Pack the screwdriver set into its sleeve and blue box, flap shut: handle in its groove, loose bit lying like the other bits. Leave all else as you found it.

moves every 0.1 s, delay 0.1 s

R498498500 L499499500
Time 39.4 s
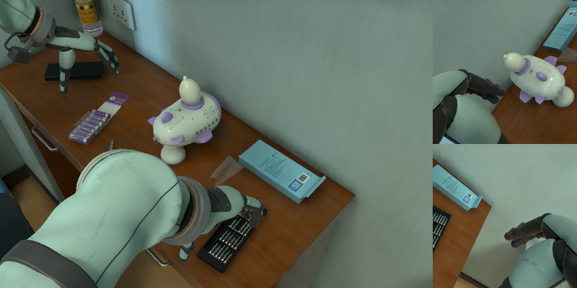C547 R504612309500600500584500554081t513490603i518589604m503589605e450563230 L446612390500600500416500445081t513510603i518411604m503411605e387569442

hold
R497499502503501502500
R493501506507503506500e504503499 L498498500
R489501510511505511500e504503499
R486500514516507515500e505506498
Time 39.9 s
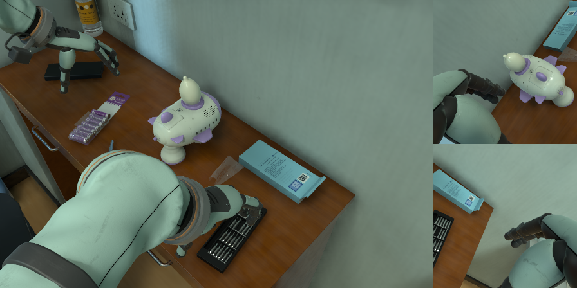C547 R503613311496600505585501553081t513490603i518589604m503589605e451563230 L446612390500600500416500445081t513510603i518411604m503411605e387569442

R483499519520509519500e507508497
R481496523523511523500e508509497
R480490526526514528500e509511496
R481482528529517534500e510513496
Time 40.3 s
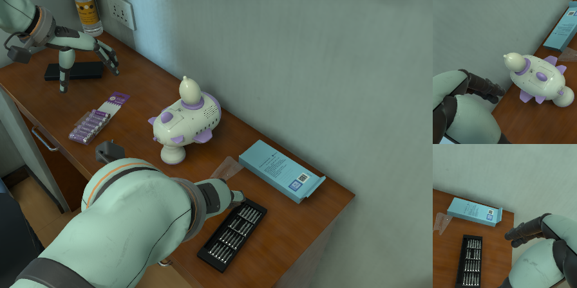C547 R495612321471589536590512542081t513490603i518589604m503589605e452566228 L446612390500600500416500445081t513510603i518411604m503411605e387569442

R484472529532519539500e511513496
R490464529534521544500e512514497
R497458526534523550500
R505456521533523555500
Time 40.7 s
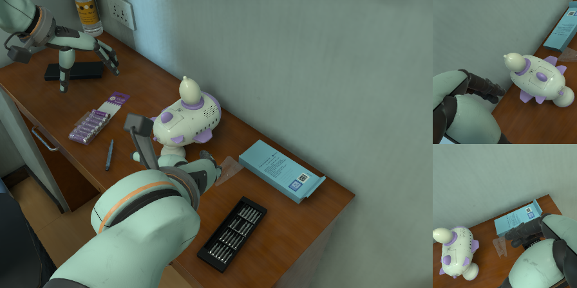C547 R488599335451536579583547530081t513490603i518589604m503590605e456570227 L446612390500600500416500445081t513510603i518411604m503411605e387569442

R514458515532523560500
R523464509531523565500
R529474505528522568500
R533487502526520571500
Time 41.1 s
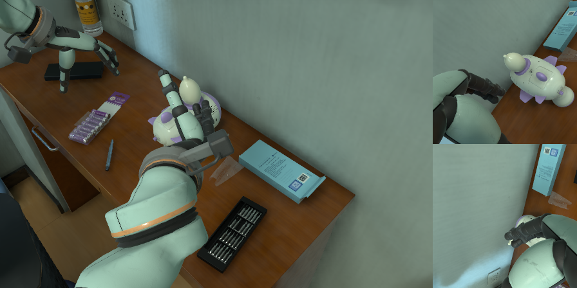C547 R494581342479467592541583539081t513490603i518589604m503590605e461577226 L446612390500600500416500445081t513510603i518411604m503411605e387569442

R532501501523519573500
R528515501520518573500 L499499500
R520524502517517573500
R511531502515516572500
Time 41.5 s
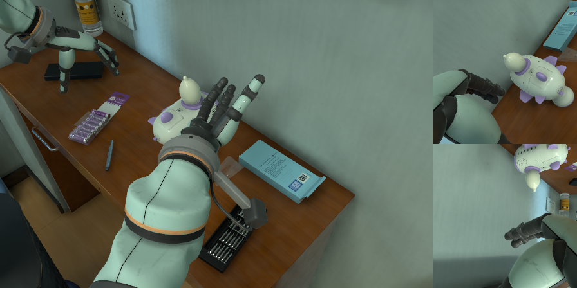C547 R513580342565461565462557573081t513490603i518589604m503590605e467582228 L446612390500600500416500445081t513510603i518411604m503411605e387569442

R505539496510518567500
R501546483502521559500
R496550473496522552500
R489548470494521548500
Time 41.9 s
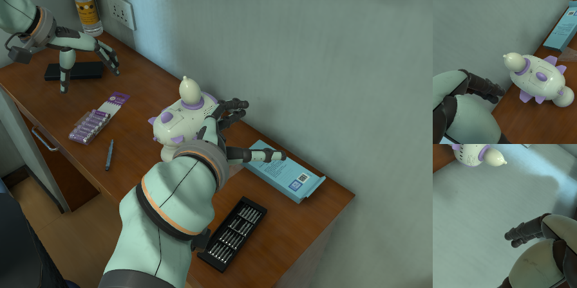C547 R518597340586525543455501589081t513490603i518589604m503590605e470584230 L446612390500600500416500445081t513510603i518411604m503411605e388569442

R482543471494520544500e496501495
R477536474494518540500e497504495
R472530477494516538500e497503496
R472523480494513533500e498502497
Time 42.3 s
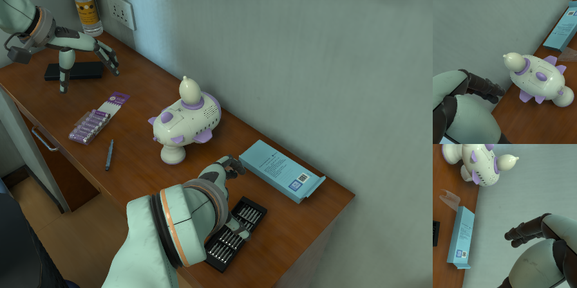C547 R510621325551585514494487599081t513490603i518589604m503590605e467583227 L446612390500600500416500445081t513510603i518411604m503411605e388569442

R473516484495510528500e499502498
R477510488496508522500e499502498
R482507492497506517500
R486503495498503512500
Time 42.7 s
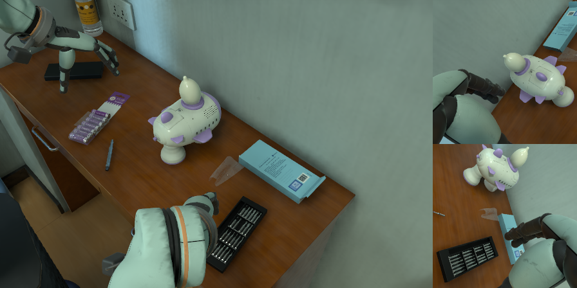C547 R498630317512599502515496599081t513490603i518589604m503590605e464583225 L446612390500600500416500445081t513510603i518411604m503411605e388569442

R492500497499502506500
R496499499
R498499500500500501500
hold
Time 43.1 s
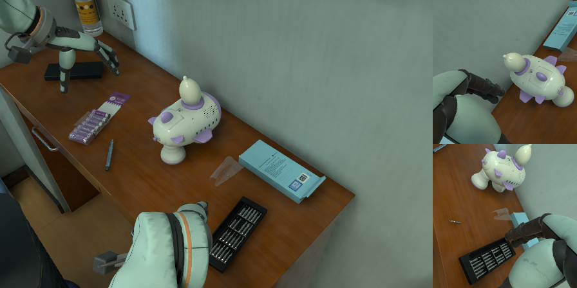C547 R494632315500600500519500598081t513490603i518589604m503590605e463583224 L446612390500600500416500445081t513510603i518411604m503411605e388569442

hold
R499498500
hold
R498497500
R498496500
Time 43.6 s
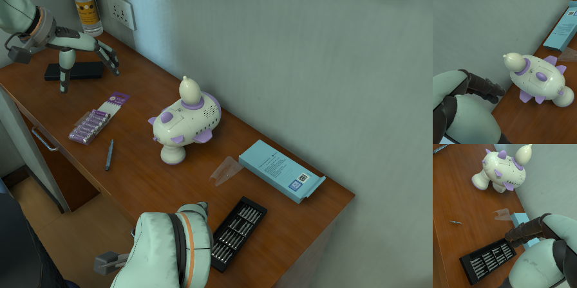C547 R494632315500600500519500598081t513490603i518589604m503590605e464583225 L446612390500600500416500445081t513510603i518411604m503411605e388569442

hold
hold
hold
R499498502499499499500
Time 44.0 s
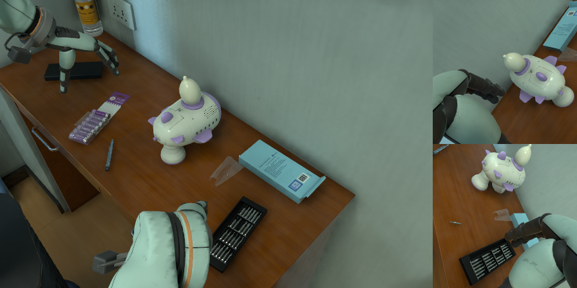C547 R494631315500600500519500598081t513490603i518589604m503590605e463583224 L446612390500600500416500445081t513510603i518411604m503411605e388569442

R501499507497496498500
R505500514494491496500
R507500524492487495500
R507501533493483495500e542511538
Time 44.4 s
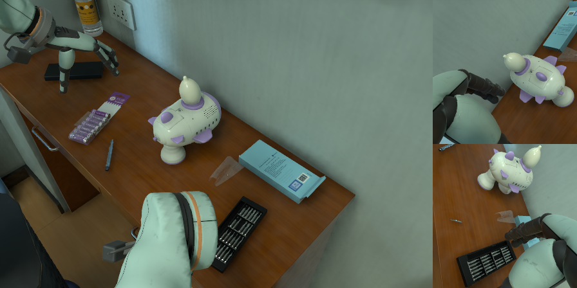C547 R496632320504600494509506599081t513490603i518589604m503590605e469584228 L446612390500600500416500445081t513510603i518411604m503411605e388569442

R505503541495481496500e544523542
R502505544498482499500e542537546 Le501502501
R500506543502484501500e535548546
R499507537505487503500e525554541
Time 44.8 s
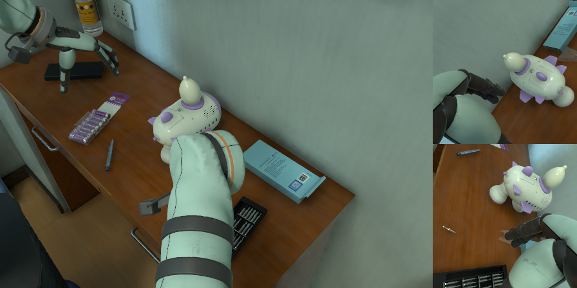C547 R498634338509599489482512598081t513490603i518589604m503590605e487593246 L446612390500600500416500445081t513510603i518411604m503411605e388569442

R499509529506491505500e515553533
R501508520506494506500e507546526
R501506512504497505500e502535518
R500504506502499503500e501521510
